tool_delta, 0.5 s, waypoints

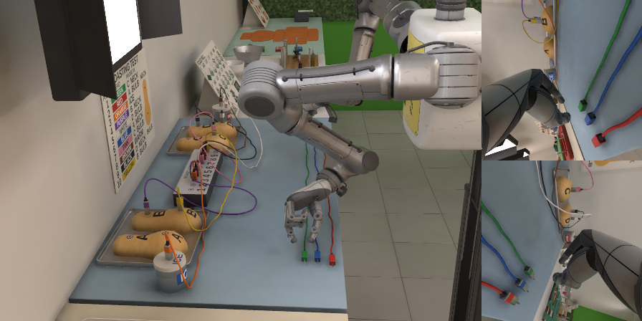R 196 709 1963, 9 61 78, -99 -1 13, 12, tips 15 30 135, 16 71 135, 7 47 80, -11 43 71. L 116 745 1187, -9 59 -81, 99 -1 -11, 13, tips 15 -30 134, 16 -71 136, 7 -47 80, -11 -43 71. Base. Camera 801, -2 41 91, 100 5 0

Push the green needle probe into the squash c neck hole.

R511488547500496498501t500500499i499501500m500500500r499499500 L503504499500500500499t500500500i500500500m500500500r500500500 B500501500
